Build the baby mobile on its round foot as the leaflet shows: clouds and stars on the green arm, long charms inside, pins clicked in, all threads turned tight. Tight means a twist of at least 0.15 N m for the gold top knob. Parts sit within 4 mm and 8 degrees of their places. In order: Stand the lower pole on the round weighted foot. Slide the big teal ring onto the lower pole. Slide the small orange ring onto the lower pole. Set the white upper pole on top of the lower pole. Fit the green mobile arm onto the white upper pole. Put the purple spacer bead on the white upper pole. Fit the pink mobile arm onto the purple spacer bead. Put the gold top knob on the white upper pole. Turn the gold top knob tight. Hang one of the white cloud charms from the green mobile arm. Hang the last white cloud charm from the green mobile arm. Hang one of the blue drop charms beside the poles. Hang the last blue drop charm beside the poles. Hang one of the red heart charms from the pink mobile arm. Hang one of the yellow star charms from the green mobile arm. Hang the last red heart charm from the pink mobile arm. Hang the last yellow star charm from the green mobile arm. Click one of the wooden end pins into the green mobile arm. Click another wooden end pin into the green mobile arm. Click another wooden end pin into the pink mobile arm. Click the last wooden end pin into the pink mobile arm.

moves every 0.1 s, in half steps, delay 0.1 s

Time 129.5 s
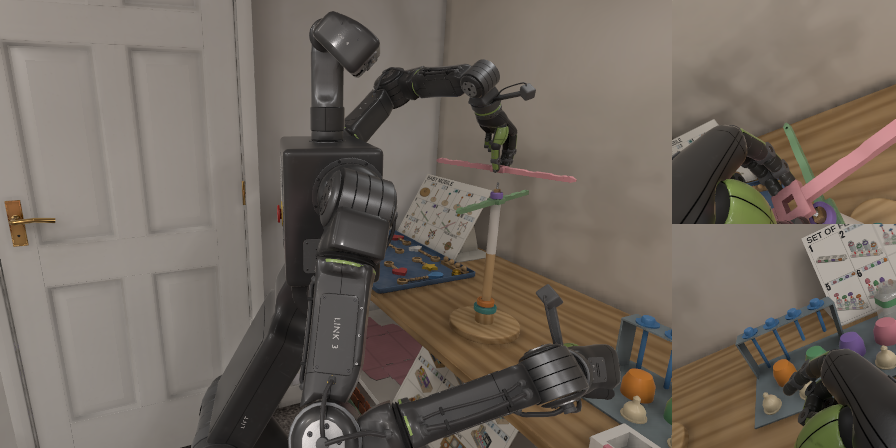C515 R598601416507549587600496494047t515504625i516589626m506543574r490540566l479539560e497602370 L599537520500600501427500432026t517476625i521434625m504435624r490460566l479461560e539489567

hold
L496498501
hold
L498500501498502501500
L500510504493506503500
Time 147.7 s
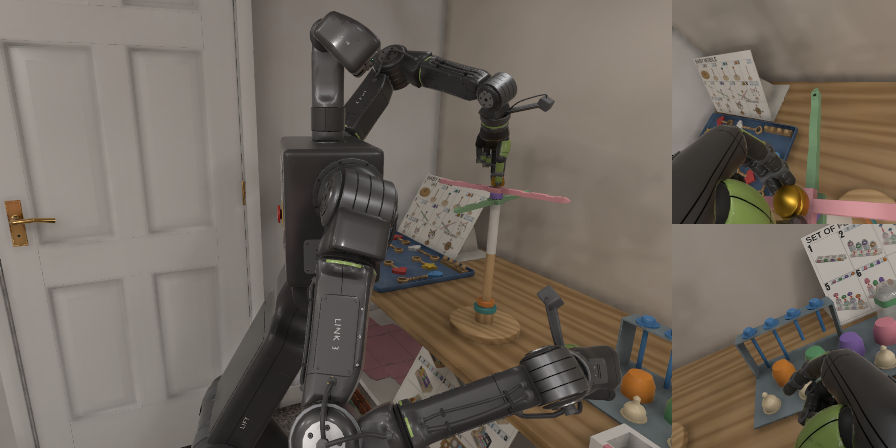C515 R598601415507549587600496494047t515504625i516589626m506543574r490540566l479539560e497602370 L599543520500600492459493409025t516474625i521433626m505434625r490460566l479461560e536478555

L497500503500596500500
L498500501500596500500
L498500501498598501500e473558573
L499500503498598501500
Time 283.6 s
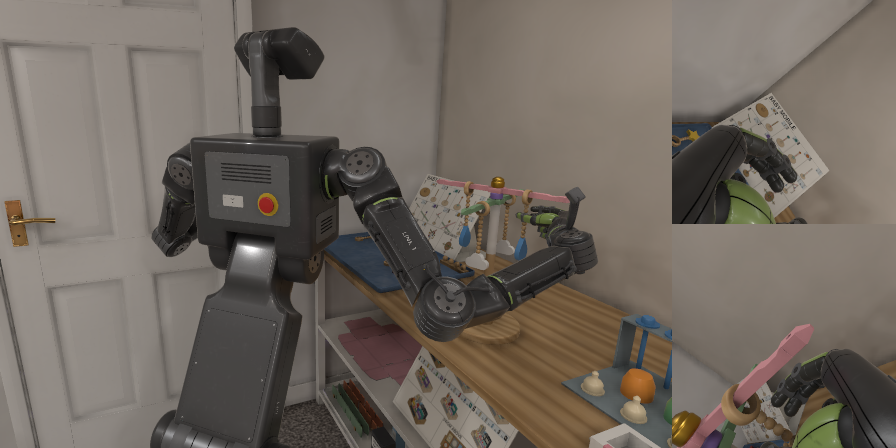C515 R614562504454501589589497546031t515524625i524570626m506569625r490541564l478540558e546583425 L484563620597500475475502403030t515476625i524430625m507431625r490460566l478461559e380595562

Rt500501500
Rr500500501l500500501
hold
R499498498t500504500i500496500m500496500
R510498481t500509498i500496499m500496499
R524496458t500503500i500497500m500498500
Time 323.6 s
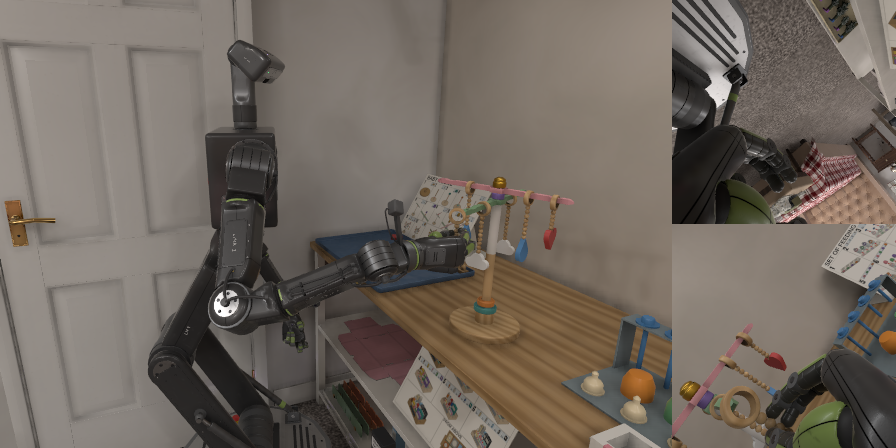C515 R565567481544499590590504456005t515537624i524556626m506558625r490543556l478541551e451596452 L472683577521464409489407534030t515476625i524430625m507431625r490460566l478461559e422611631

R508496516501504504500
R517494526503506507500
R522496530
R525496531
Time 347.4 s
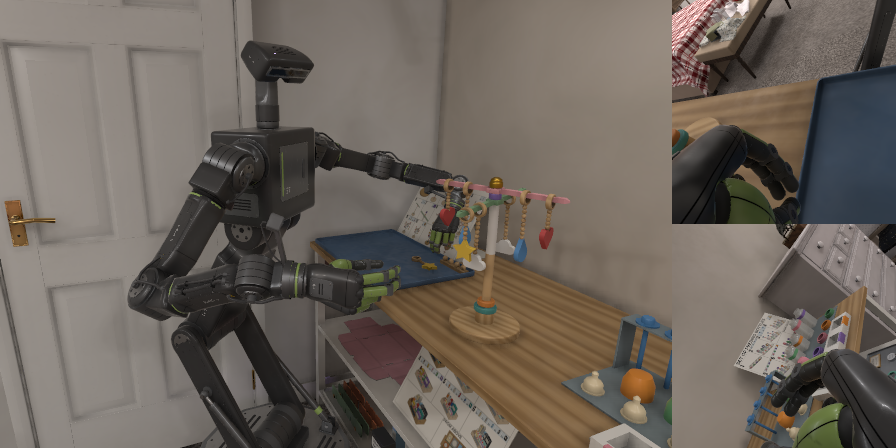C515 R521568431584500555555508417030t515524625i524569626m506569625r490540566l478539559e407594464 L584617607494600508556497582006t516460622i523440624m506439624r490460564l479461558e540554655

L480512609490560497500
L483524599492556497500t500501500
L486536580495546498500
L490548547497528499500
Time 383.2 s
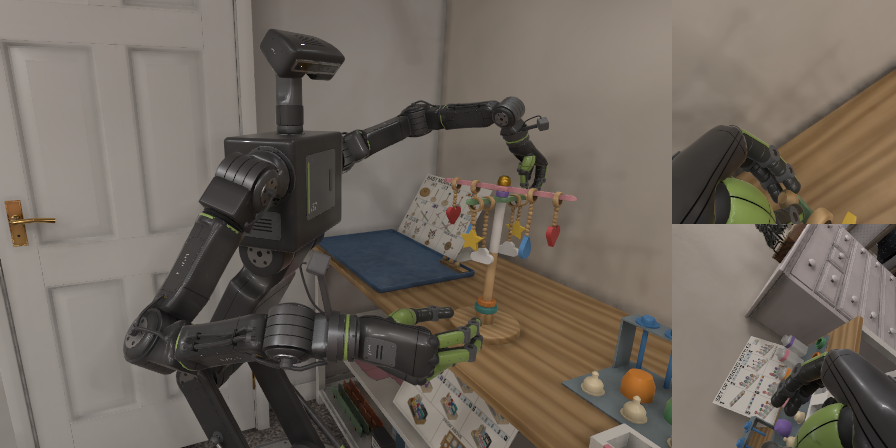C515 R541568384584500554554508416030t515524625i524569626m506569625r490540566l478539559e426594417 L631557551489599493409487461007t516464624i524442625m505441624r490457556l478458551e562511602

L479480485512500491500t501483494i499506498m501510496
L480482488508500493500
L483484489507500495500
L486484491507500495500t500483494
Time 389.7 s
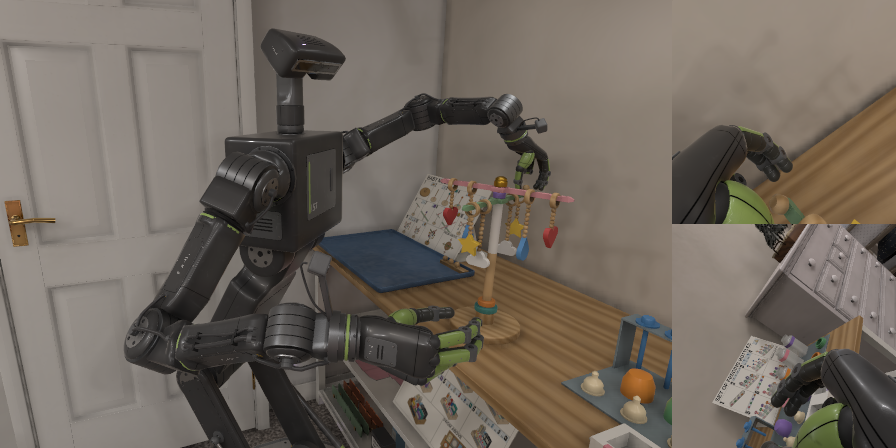C515 R541568384584500554554508416030t515524625i524569626m506569625r490540566l478539559e426594417 L629553545498600505409500459056t515489625i524418625m506418625r490460566l479461559e564507597

L491488495
L489476494
L490468495500504500500
L490468497500520500500
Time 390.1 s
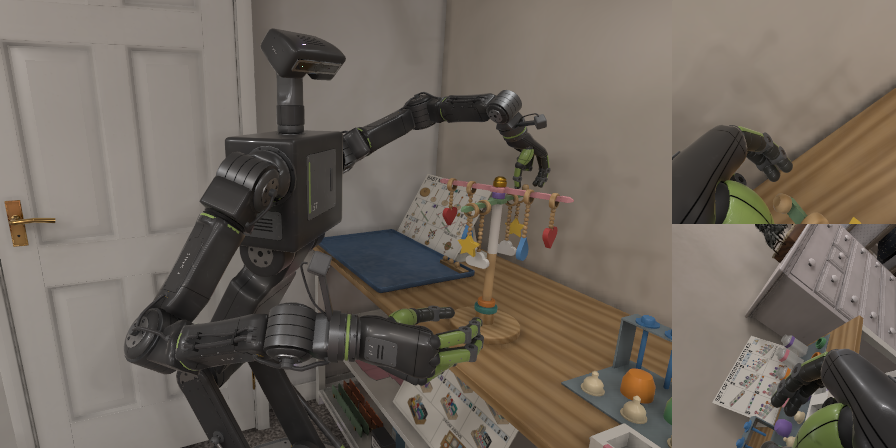C515 R541568384584500554554508416030t515524625i524569626m506569625r490540566l478539559e426594417 L628549544498600505408500460056t515489625i524418625m506418625r490460566l479461559e563506596

L489476498500538500500
L486488501498552501500
L486496501496560500500e477522550
L486500501496564500500e476524548
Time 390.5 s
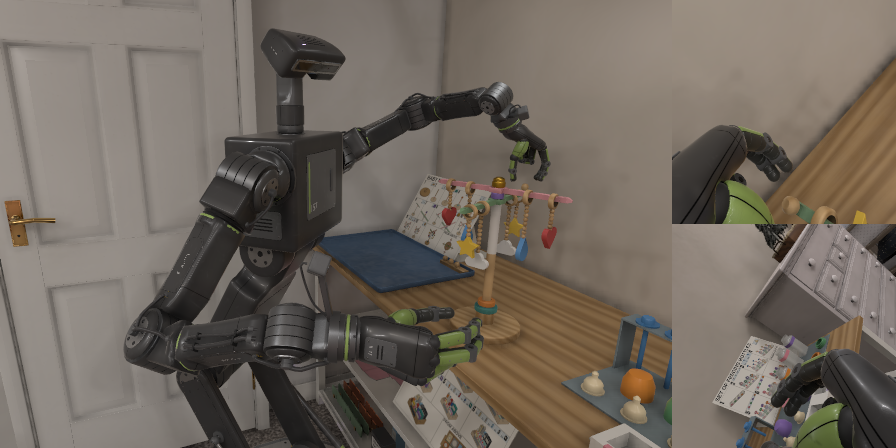C515 R541568384584500555554508416030t515524625i524569626m506569625r490540566l478539559e426594417 L625546543499600505401500490056t515489625i524418625m506418625r490460566l479461559e561507602

L485500500498564501500e478526543
L485502500496564501500e483528534
L485502500496564501500e486528529
L485502500497562499500e489522521
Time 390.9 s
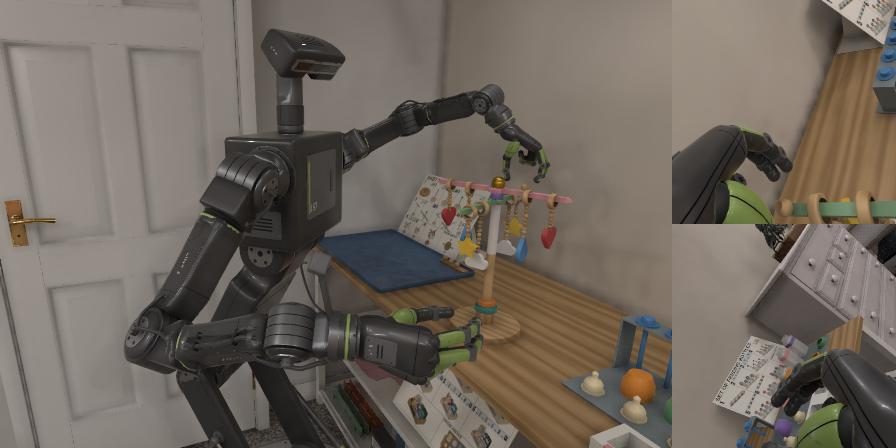C515 R541568385584500554554508416030t515524625i524569626m506569625r490540566l478539559e426594417 L622546542500600502407499537056t515489625i524418625m506418625r490460566l479461559e556512611

L487508499497554499500
L492522501498532501500
L496536501498514501500
L496540501
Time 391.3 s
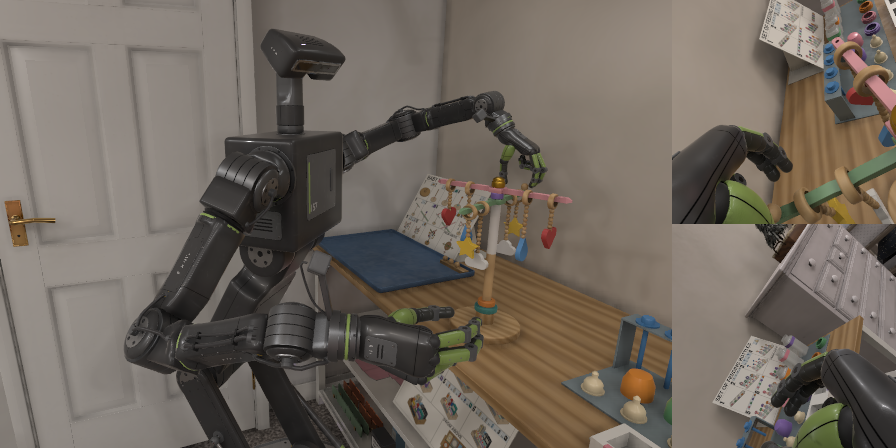C515 R541568385584500554554508416030t515524625i524569626m506569625r490540566l478539559e426594417 L620550542501600501424500565056t515489625i524418625m506418625r490460566l479461559e555517615

L496536501
L496520501
hold
L498498501
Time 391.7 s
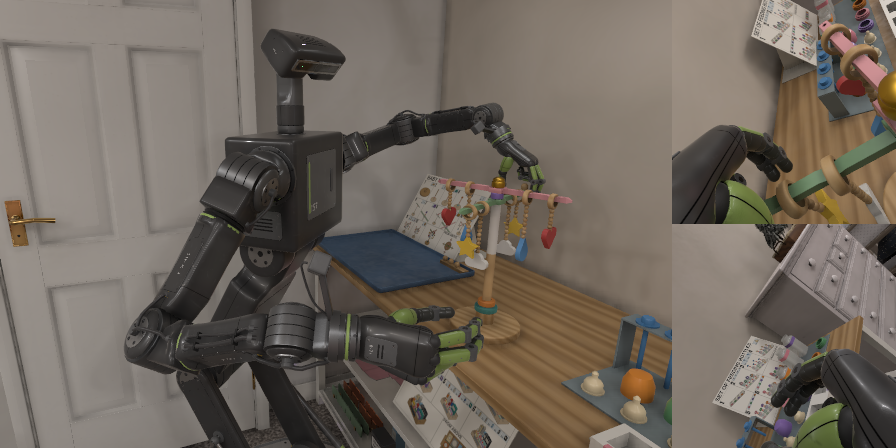C515 R541568385584500554554508416030t515524625i524569626m506569625r490540566l478539559e426594417 L620556542501600500425500566056t515489625i524418625m506418625r490460566l479461559e554520616

hold
Lt500494500i500506500m500506500
L500502500t500488500i500512500m500512500
L501504497t500488500i500512500m500512500
Lt500489500i500511500m500511500
Lt500498500i500501500m500502500
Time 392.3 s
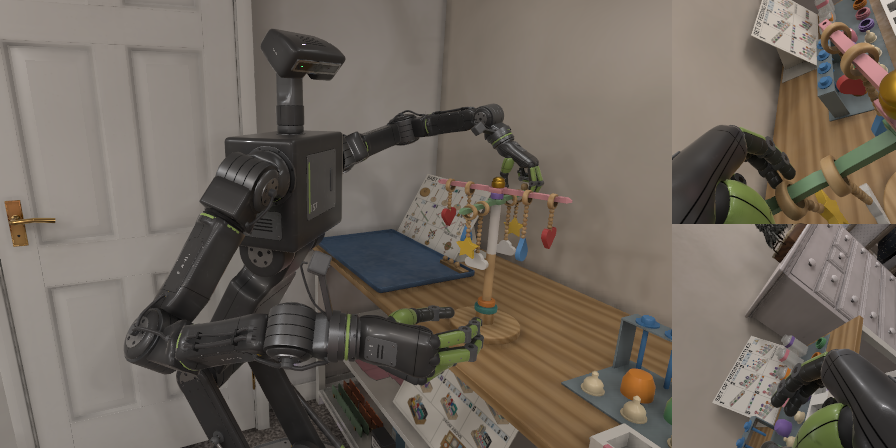C515 R541568385584500554554508416030t515524625i524569626m506569625r490540566l478539559e426594417 L621557542500600500425500566036t515479625i524428625m506428625r490460566l479461559e554520616

Lt500494498i499501499m500502498r500499498l500500498
Lt501489497i499503499m500503498r500500497
Lr500500497l501500497
Lt500490498i499506499m500506499r500500497
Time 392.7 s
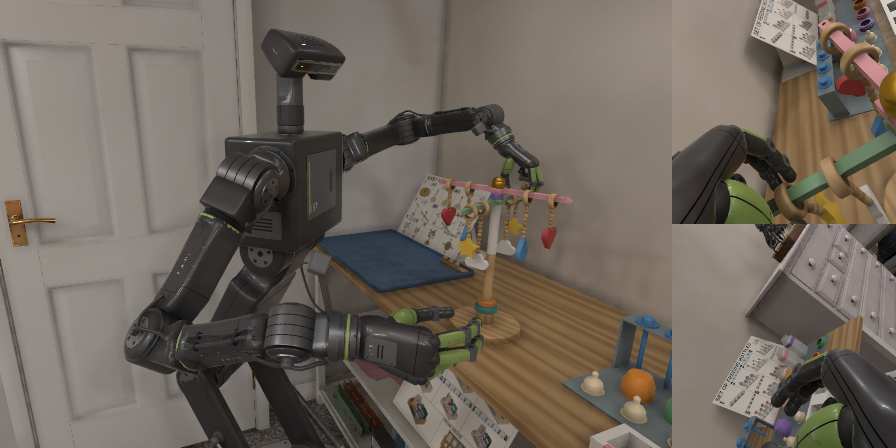C515 R541568385584500554554508416030t515524625i524569626m506569625r490540566l478539559e426594417 L621557542500600500425500566031t515476624i524430625m506430625r490460564l479461558e555520616

Li499507499m500507498r500500497l501499498
Lt500493498i499505499m500506498r500500497l500500498
Lt500494499i500501500r500500497l500500498
Ll500500498
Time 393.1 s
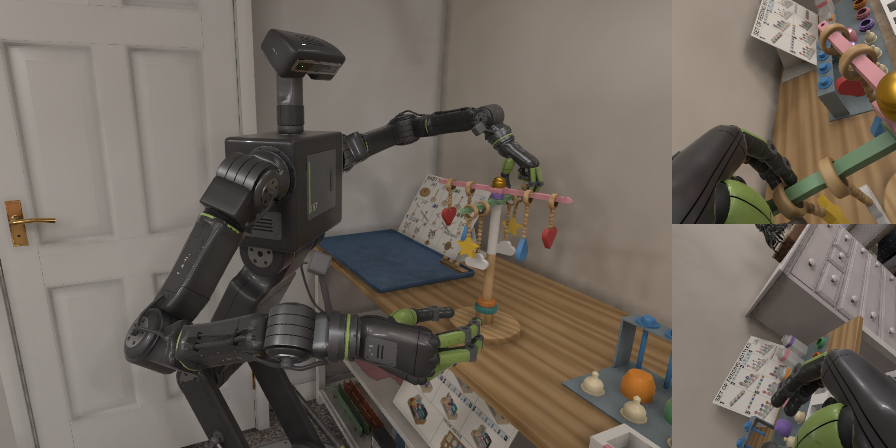C515 R541568385584500554554508416030t515524625i524569626m506569625r490540566l478539559e426594417 L621557542501600500425500566028t516475624i523434625m506430625r490460560l479460555e555520616

Lr500499498l500499498
Ll500499498
hold
L499498503500508496500t499494499r500499499l500499499
L500498504501516491500
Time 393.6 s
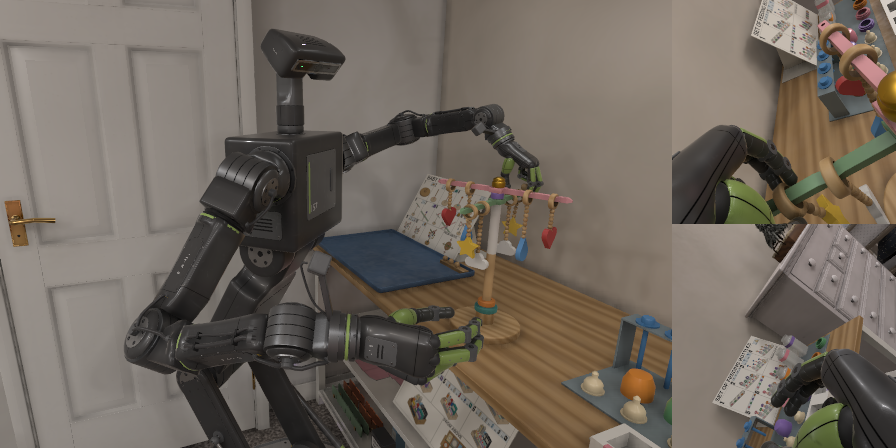C515 R541568385584500554554508416030t515524625i524569626m506569625r490540566l478539559e426594417 L621557542501600500425501566029t516476624i523433625m506430625r490459558l478459552e555520616

L500498506501520491500
L500498506501520491500r500499499
L502498506501516491500
L501498504501514491500
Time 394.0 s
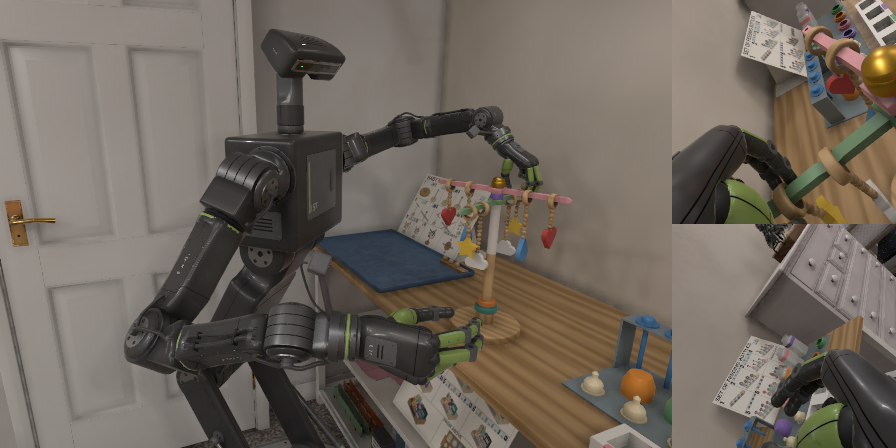C515 R541568385584500554554508416030t515524625i524569626m506569625r490540566l478539559e426594417 L622557543508600500436505576029t515476624i523433625m506430625r490458557l478458551e554521617

L500500504500512494500
L499502503500512496500
L499500503
hold
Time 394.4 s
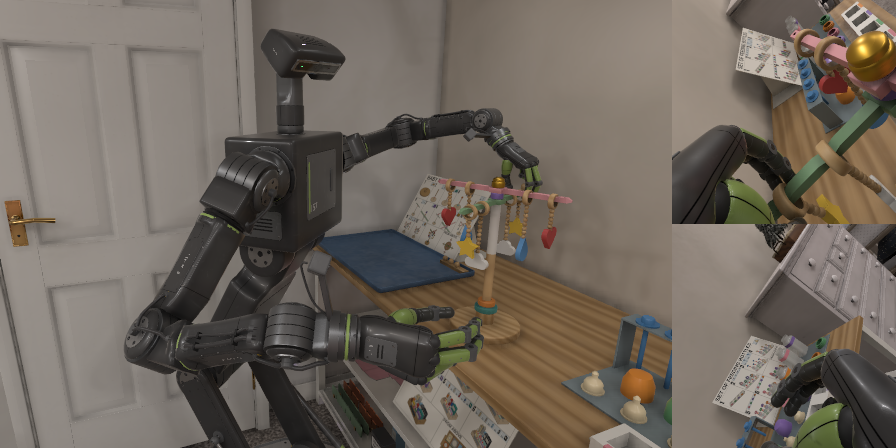C515 R541568385584500554554508416030t515524625i524569626m506569625r490540566l478539559e426594417 L622558543512599500443507582029t515476624i523433625m506430625r490458556l478458551e553523618

hold
Lt499495499m500504499
Lt500498500m500502500
Lt500501500i500499500m500499500
Lt500503500i500497500m500497500
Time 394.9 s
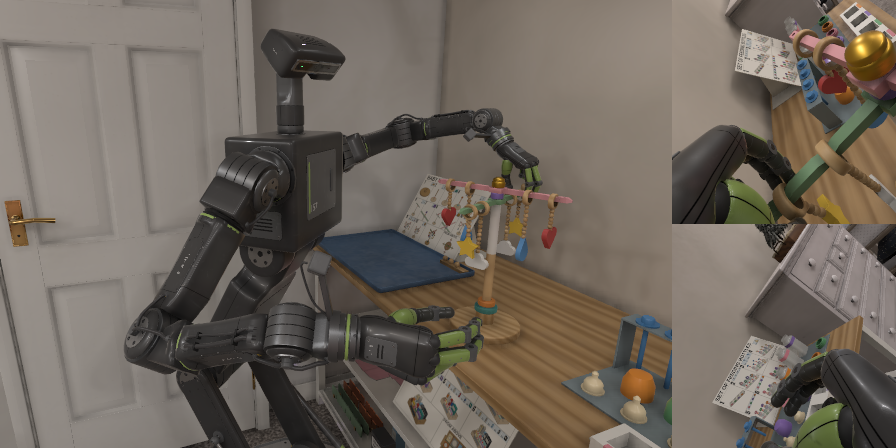C515 R541568385584500554554508416030t515524625i524569626m506569625r490540566l478539559e426594417 L622558543512599500443507582030t515476624i523433625m506430626r490458556l478458551e553523618

Lt500505500i500495500m500495500
Lt500507500i500491500m500493500r500501504l500501503
Lt500505500m500496500
Lr500503504l501503504
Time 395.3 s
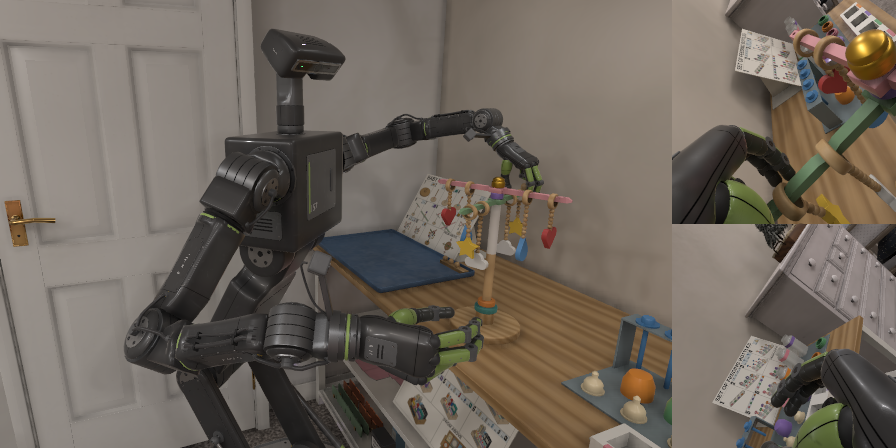C515 R541568385584500554554508416030t515524625i524569626m506569625r490540566l478539559e426594417 L622558543512599500443507582043t515482624i523426625m506423626r490458559l478459553e553523618

Lr500501505l501502503
Ll501501503
Lr500499503
Lr500500502l500500502
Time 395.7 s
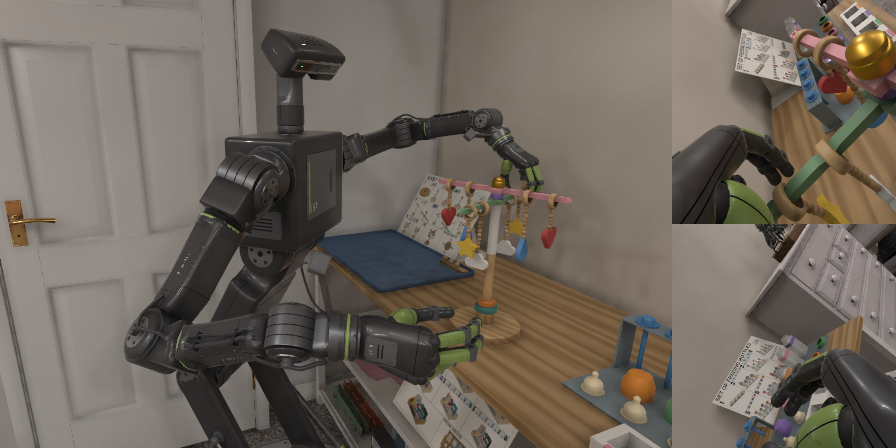C515 R541568385584500554554508416030t515524625i524569626m506569625r490540566l478539559e426594417 L622558543512599500443507582046t515484624i523423625m506422625r490460564l479461558e553523618

hold
L498496501i500499500l500500502
L498474501t500495500i500501500m500503499l500499500
L497444499t500499500m500501500l500499501
L497416499495502498500e503472490
L497398499488504496500e501470491
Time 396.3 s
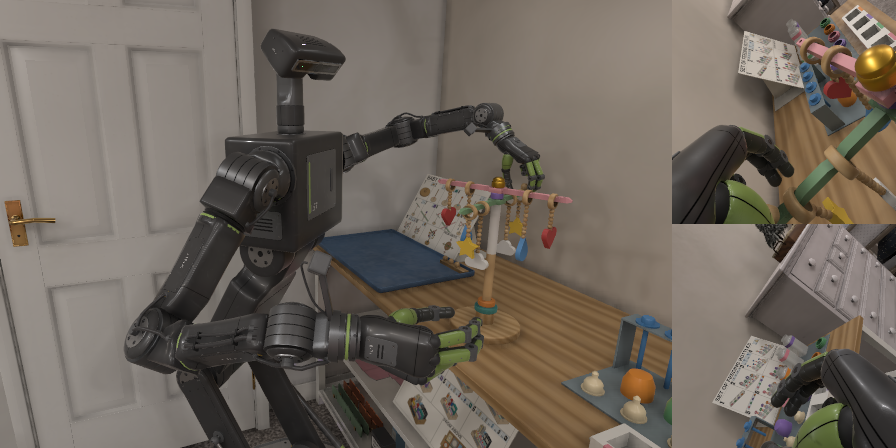C515 R541568385584500554554508416030t515524625i524569626m506569625r490540566l478539559e426594417 L622552543512599500443507582042t515481624i523424625m506424625r490460566l479461559e553521617

L500384496468510495500e496486500
L504380494448516494500e494504507
L508382503440516494500e495510509
L509390512435512493500e494516511
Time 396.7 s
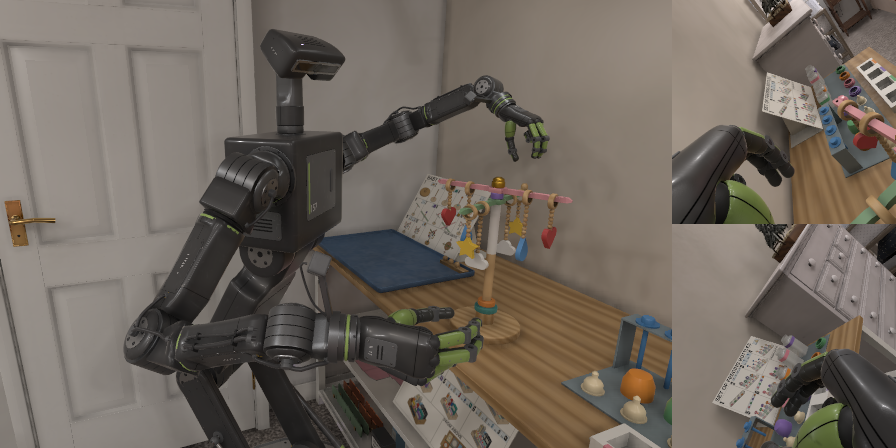C515 R541568384584500554554508416030t515524625i524569626m506569625r490540566l478539559e426594417 L623528541514596476450528582044t515483624i523424625m506424625r490460566l479460560e553518617

L511400522434508496500e491524514
L511412534433504498500e492526514
L513430551432500501500
L515450565435496504500
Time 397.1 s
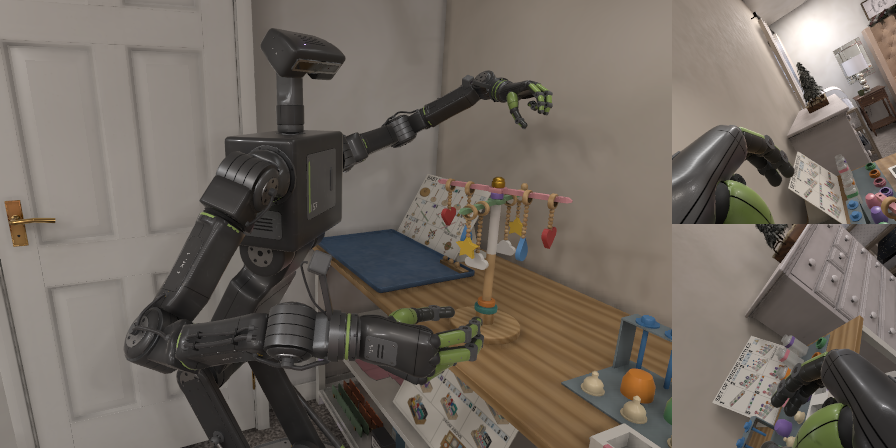C515 R541568385584500555554508416030t515524625i524569626m506569625r490540566l478539559e426594417 L626505544514573433456565562044t515483624i523424625m506424625r490460566l479460560e551522620

L514476563453492506500
L512502553471492507500e486532518
L510512543479492506500e486530514
L510514541483492505500e486530514
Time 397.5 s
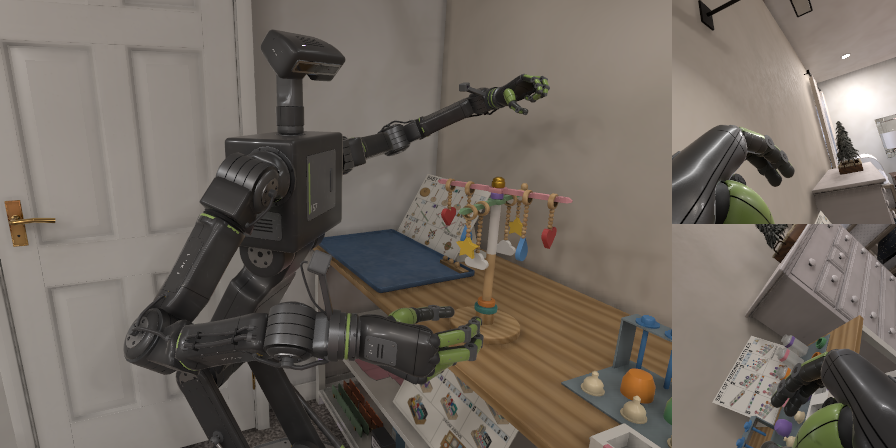C515 R541568385584500554554508416030t515524625i524569626m506569625r490540566l478539559e426594417 L629498556516545412452581533044t515483624i523424625m506424625r490460566l479460560e547530624

Re499504498 L507514540483492505500e490538508
Re501500502 L507524545488492507500e487536510
L509544550494490507500e479528512
L508554553498490507500e475524514
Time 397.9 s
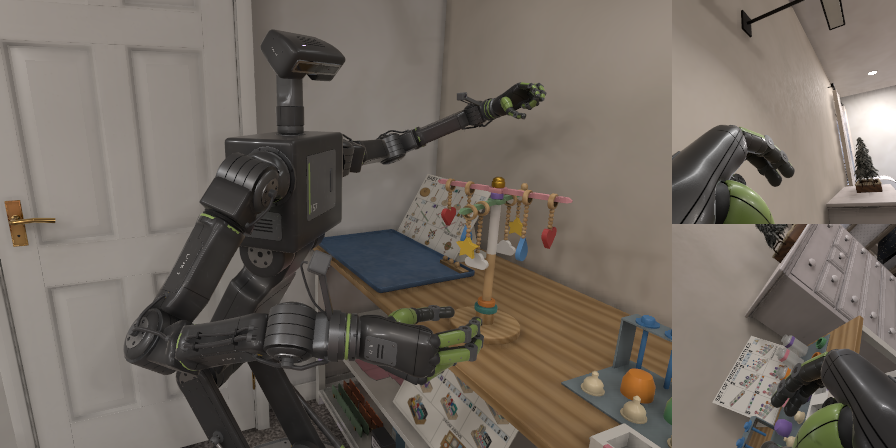C515 R541568385584500554554508416030t515524625i524569626m506569625r490540566l478539559e426594417 L632502565520535409446582520044t515483624i523424625m506424625r490460566l479460560e544537626

L506564554505490507500e475520514
L504574550512490508500e475516512
L502580549516490509500e473512513
L498580544518492508500e475500514
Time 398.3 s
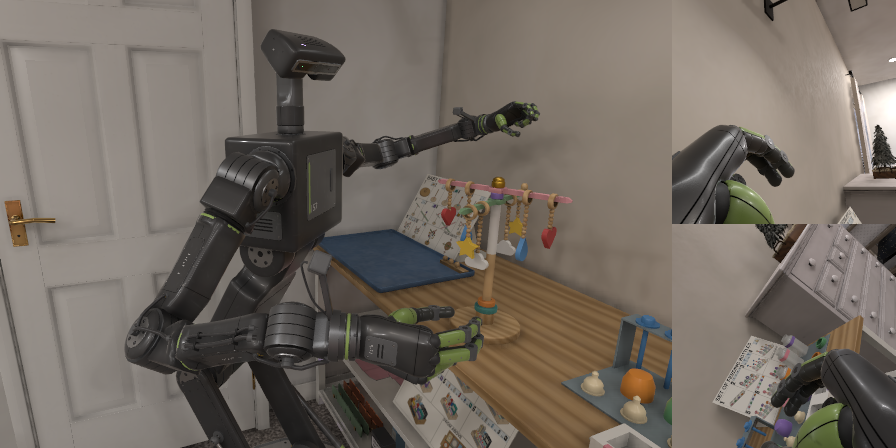C515 R541568385584500555554508416030t515524625i524569626m506569625r490540566l478539559e427594417 L634516577525539411441579517044t515483624i523424625m506424625r490460566l479460560e539541630

L494580539522494506500e477500511
L490582536526494505500e482514509
L487594539531494507500e482544503
L483606543535494508500e484564498
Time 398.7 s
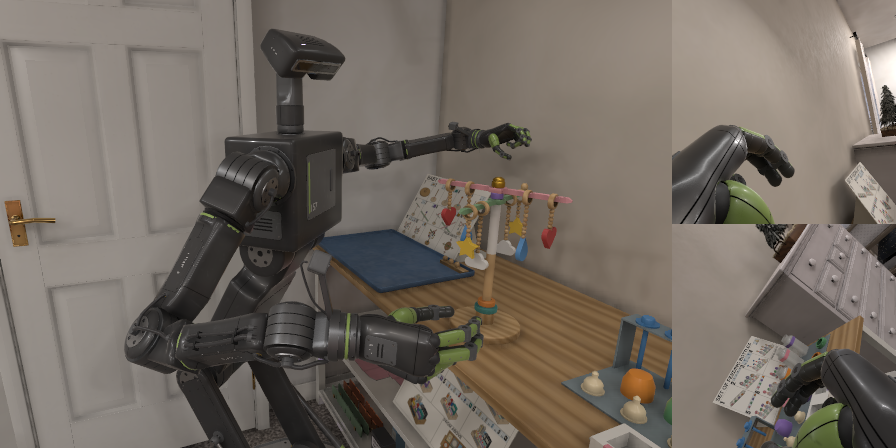C515 R541568385584500555554508416030t515524625i524569626m506569625r490540566l478539559e426594417 L634535586528553420436572526044t515483624i523424625m506424625r490460566l479460560e534543632

L479608545540496508500e480554497
L474608543542496507500e476530505
L469606540542498507500
L464606540544498508500
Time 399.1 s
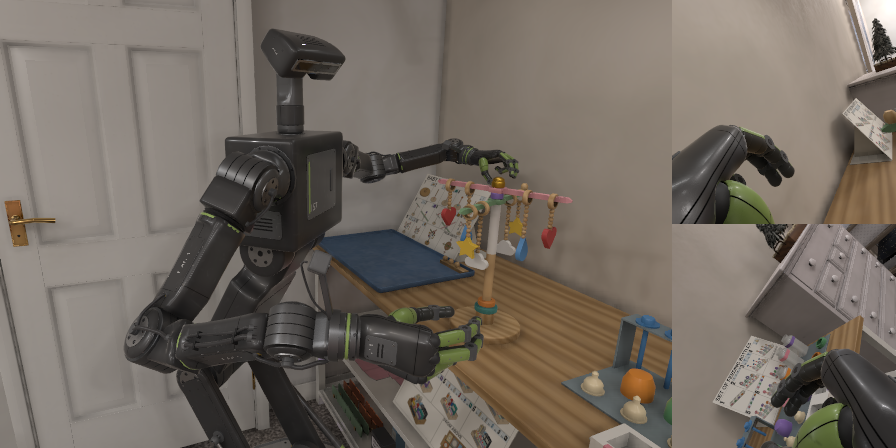C515 R541568385584500555554508416030t515524625i524569626m506569625r490540566l478539559e426594417 L630560597527575440431559542044t515483624i523424625m506424625r490460566l479460560e529554632

L462604541544498508500
L460604539545500510500
L457604538547500510500e462510508
L453602540546500508500e459506510
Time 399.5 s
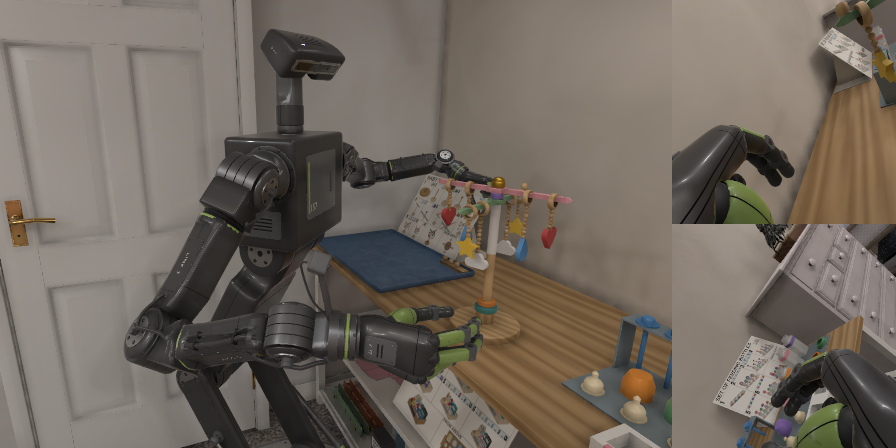C515 R541568385584500555554508416030t515524625i524569626m506569625r490540566l478539559e426594417 L621584607522592468427538557044t515483624i523424625m506424625r490460566l479460560e521559634

L450600541546500508500
L451600539544500508500
L457600532538500509500
L465596525531500507500
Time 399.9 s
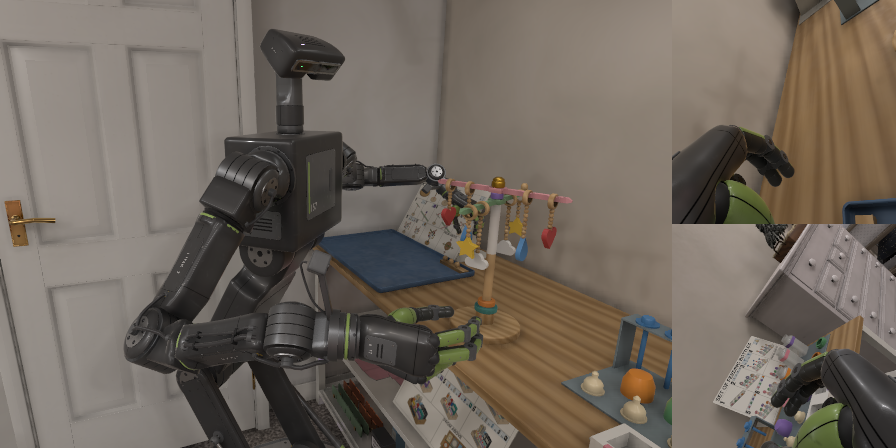C515 R541568385584500554554508416030t515524625i524569626m506569625r490540566l478539559e426594417 L611607617516599501425512566044t515483624i523424625m506424625r490460566l479460560e512561635

L482580514517500504500e493506498
L495560504e503506497
L500530500502500499500
L499508498
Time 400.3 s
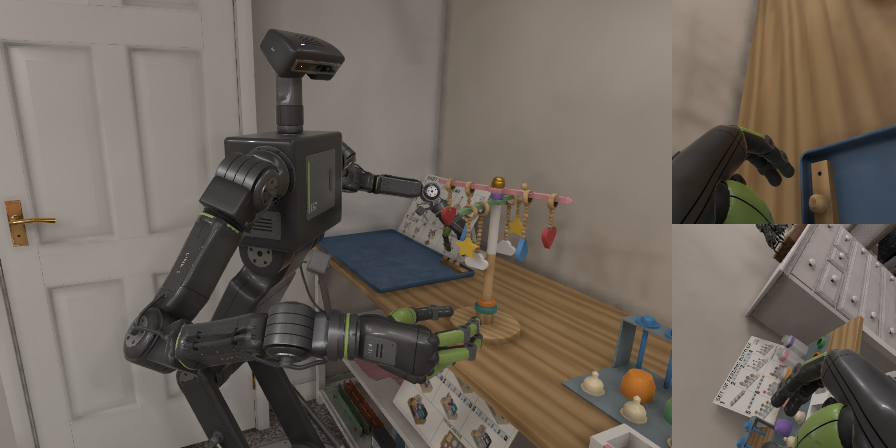C515 R541568385584500554554508416030t515524625i524569626m506569625r490540566l478539559e426594417 L606625622513598514425500566044t515483624i523424625m506424625r490460566l479460560e510563635

hold
hold
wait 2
L501496497
L500496496
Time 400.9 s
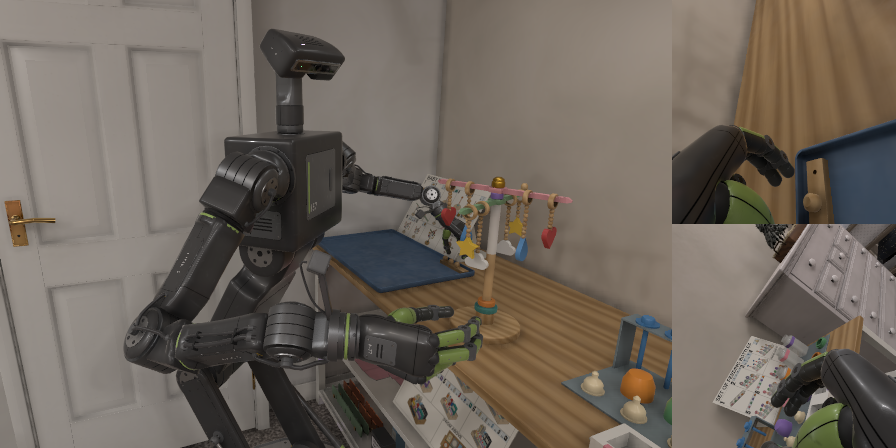C515 R541568385584500554554508416030t515524625i524569626m506569625r490540566l478539559e426594417 L606626622513598515425500566044t515483624i523424625m506424625r490460566l479460560e510564635

hold
hold
Lt500498500i500501500m500503500
Lt500495500i500504500m500505500
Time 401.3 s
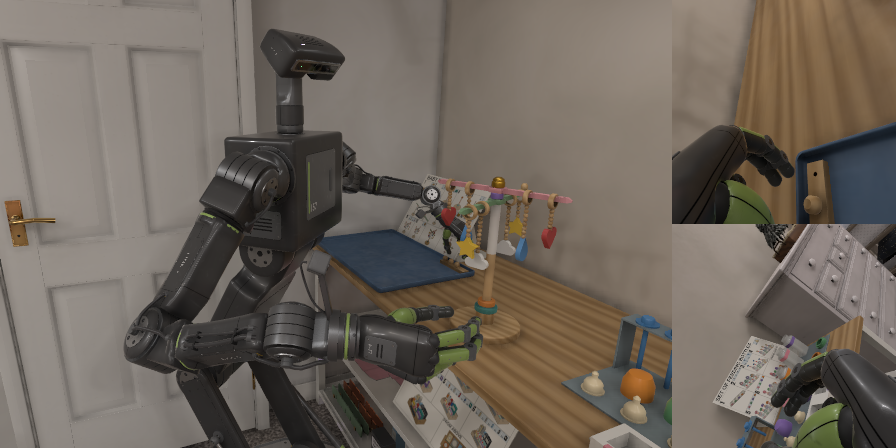C515 R541568385584500554554508416030t515524625i524569626m506569625r490540566l478539559e426594417 L606626621513598515425500566044t515483624i523424625m506424625r490460566l479460560e511563635

Lm500505500
Lt500496500i500504500m500505500
Lt500496500i500504500m500505500
hold
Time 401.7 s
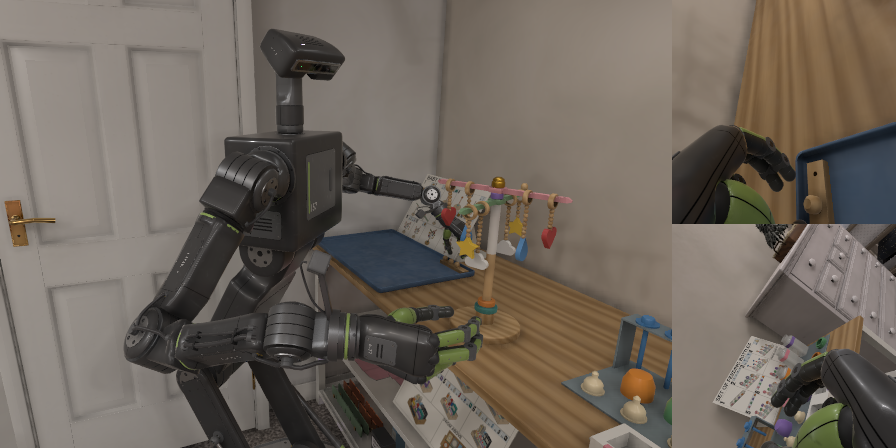C515 R541568385584500554554508416030t515524625i524569626m506569625r490540566l478539559e426594417 L606626621513598515425500566033t515478624i523429625m506430625r490460566l479460560e511563635

Lt500499500i500499501m500501500
Lt501488497i500505499m500506498r500500499l500500498
Lt500499500i500501500m500501500r499500500l500501500
Lt501488497i499507498m500506498r500500499l500500499
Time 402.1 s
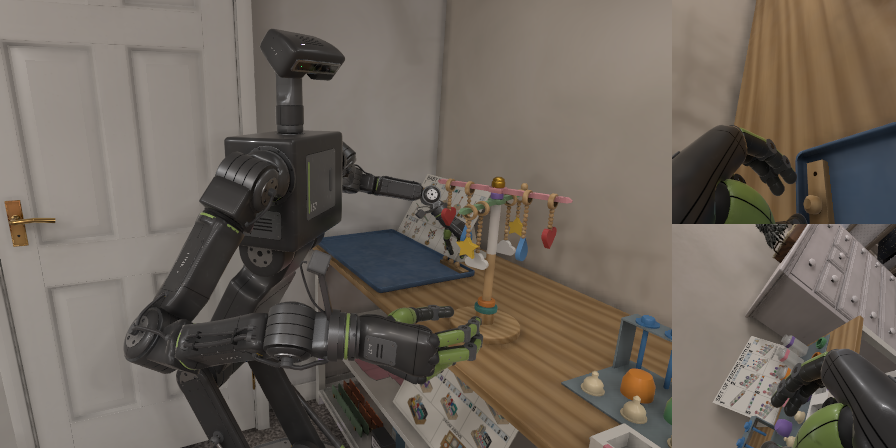C515 R541568385584500554554508416030t515524625i524569626m506569625r490540566l478539559e426594417 L606626621513598515425500566021t516470623i524433625m506435624r490460565l478461559e511563635

Lt499504502i500500501m500497501r500500501l500500501
L500512500t499504501
L500532500
L499540498
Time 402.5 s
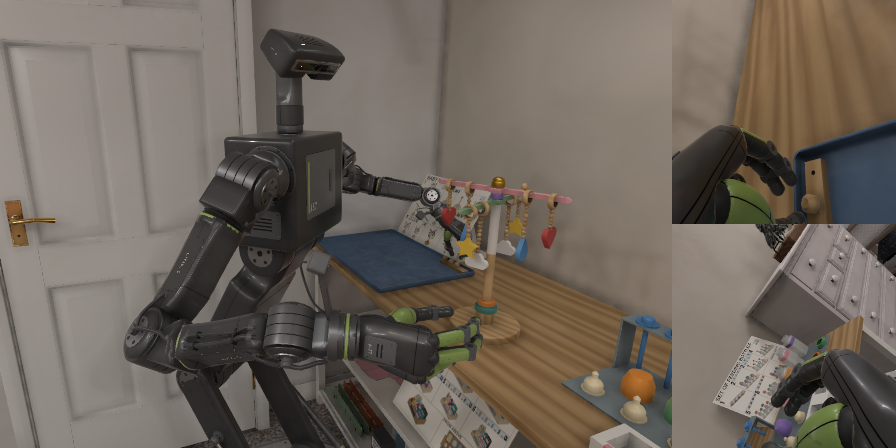C515 R541568385584500554554508416030t515524625i524569626m506569625r490540566l478539559e426594417 L606628621513598515425500566024t515472624i523433626m506434625r490460566l478461560e511564634

L499536498t500501500
L499524498
hold
hold
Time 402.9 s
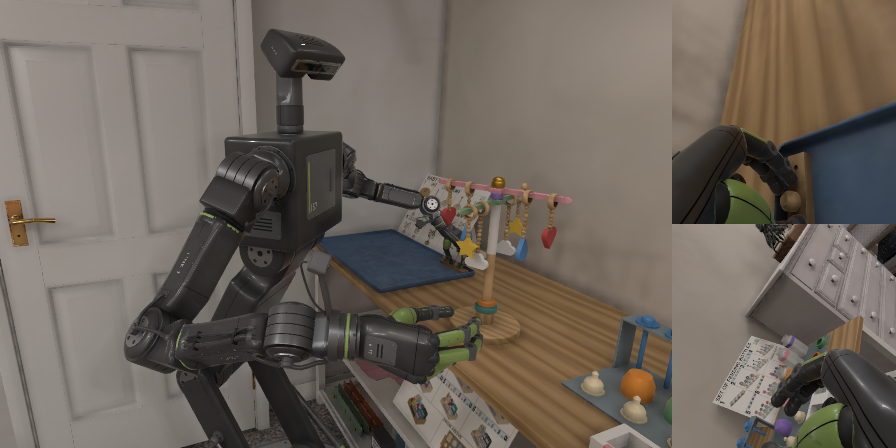C515 R541568385584500554554508416030t515524625i524569626m506569625r490540566l478539559e426594417 L606635621513598515425500566025t515473624i523433626m506433625r490460566l478461560e512567633

Li500499500
hold
hold
L500500500
Li501499500
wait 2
Lt500492500i500508500m500509500
L497500499t500497500i500501500m500502500
Lt501488497i499507498m500506497r500500498l501500498
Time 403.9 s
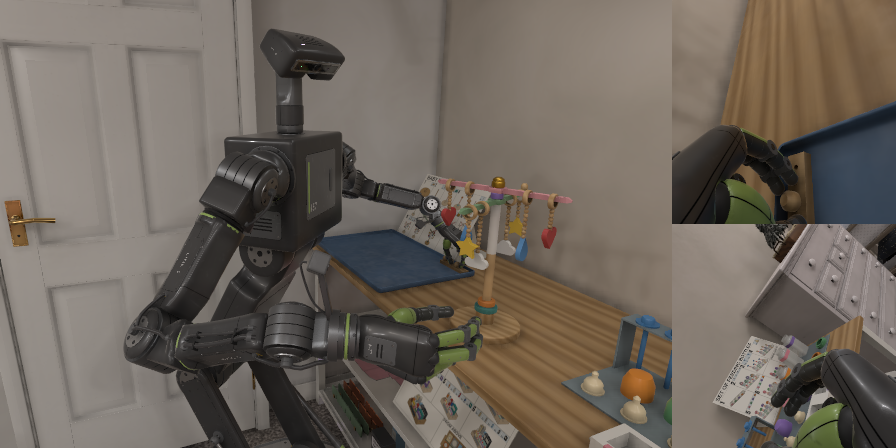C515 R541568385584500554554508416030t515524625i524569626m506569625r490540566l478539559e426594417 L606635621513598515425500566022t515472624i524434626m506435626r490460566l478461560e512567633

Lt502480493i498511496m500509495r500500497l501500497
Lt502477492i498513497m500512496r500500497
Lt501484495i499509498m500510497r500500497l501500497
L500490500t501484494r500500497
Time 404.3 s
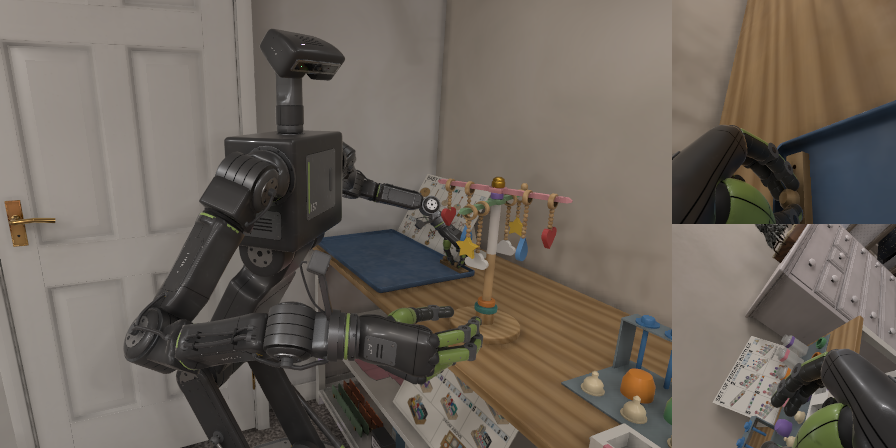C515 R541568385584500554554508416030t515524625i524569626m506569625r490540566l478539559e426594417 L606635621513598515425500566009t516464623i523440624m506439624r490460563l479461557e512567633

L500464500t501482492i498509496m499510495r500500497l500500498
L500432494497502499500r500500497l500500498
L499406477490504495500t501482493i498509497l500500498
L500394457483506489500t501481493r500499498l500499498e481488507
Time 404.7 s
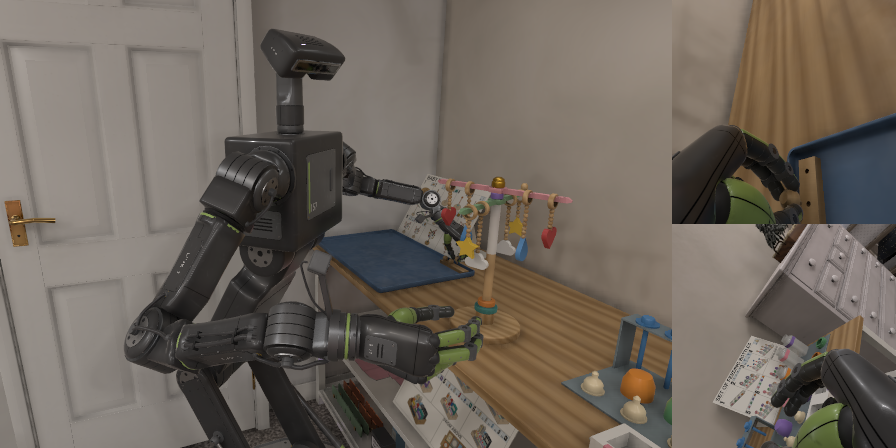C515 R541568385584500554554508416030t515524625i524569626m506569625r490540566l478539559e426594417 L606628621514598514426501567009t516464623i523440624m506440624r490460560l479461554e510565634

L502396439475510486500
L503400426470514484500
L504400421467516481500i499510496r499499499l500499499
L502402422467516481500
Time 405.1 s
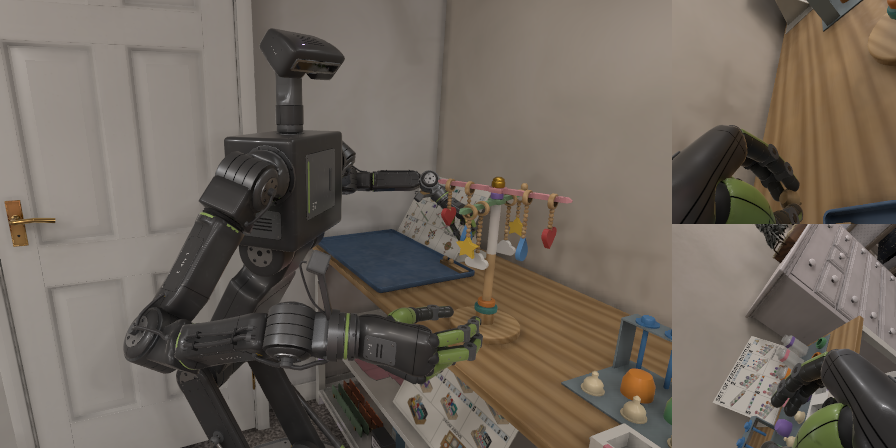C515 R541568385584500554554508416030t515524625i524569626m506569625r490540566l478539559e426594417 L607606608524597496432520570009t516464623i523440625m506440624r491459558l479460553e507565634

L498402423467516483500e503516492
L495402422467516483500i498508497m500511495r500499499l500499499e508514493
L491402422469516480500e512516491
L487402423470518479500e513520489
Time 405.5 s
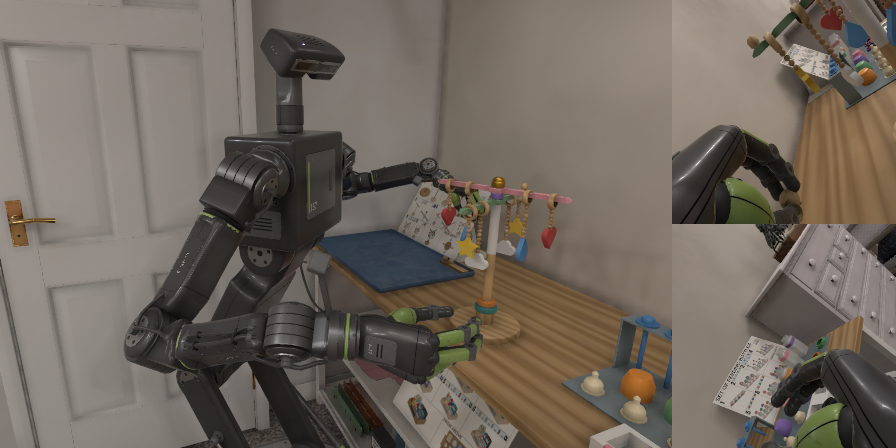C515 R541568385584500554554508416030t515524625i524569626m506569625r490540566l478539559e426594417 L607584590535589470445546570008t516464623i524441624m506440624r490459557l478458552e508569633

L483402425470520479500e518520486
L480404426472520479500e521518488
L475404426472520477500e525518486
L471404426473522476500e528516485
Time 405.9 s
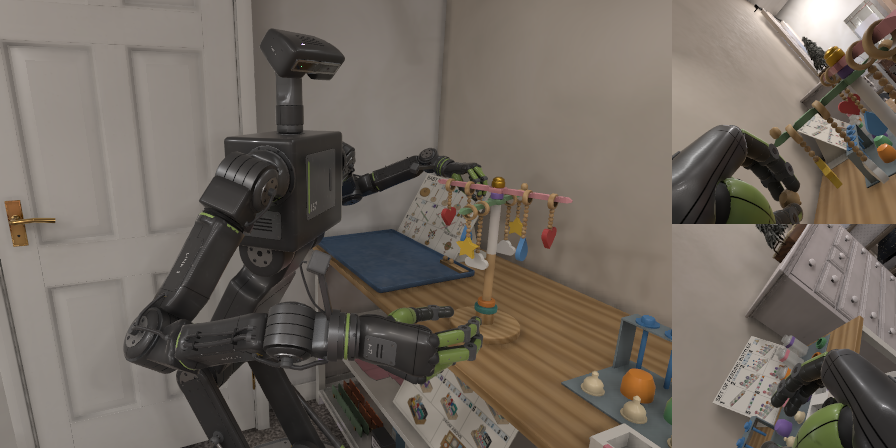C515 R541568385584500554554508416030t515524625i524569626m506569625r490540566l478539559e426594417 L604562573542574447463567564008t516464623i523441624m506440624r490458556l478458551e511573630

L466404425476524477500e535512484
L461408427478524476500e537508485
L454410428480526476500e539506485
L447412426482526475500e545502482
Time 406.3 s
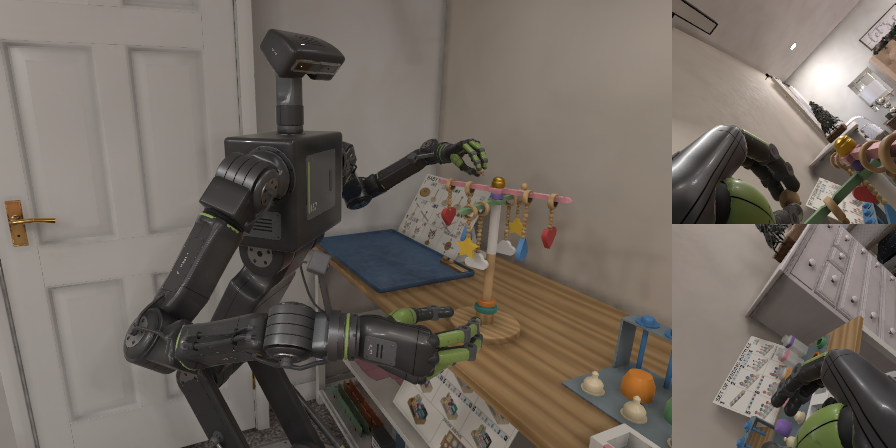C515 R541568385584500554554508416030t515524625i524569626m506569625r490540566l478539559e426594417 L597541556542555428487583555008t516464623i523441624m506440624r490458556l478458551e518575627

L444416428483528474500e547496484
L437420428487528473500
L433424427489528472500
L430428424491530471500
